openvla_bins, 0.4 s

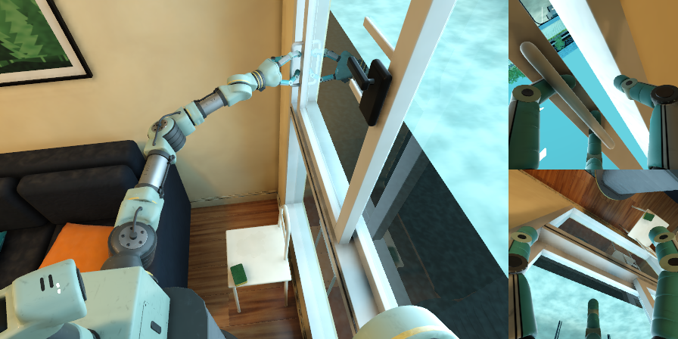R 122 295 376, 5 64 77, -10 -76 64, 142, tips 0 -82 147, 71 41 147, -71 41 147. L 141 -381 1034, 80 -48 35, -59 -60 54, 57, tips 0 38 146, 31 -16 146, -34 -16 146. Camera 1936, -5 -64 -77

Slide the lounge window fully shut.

128 128 128 128 128 128 255 128 128 128 128 128 128 128 128 128 125 109 145 128 125 124 75 128 128 128 129 126 129 129 126 129
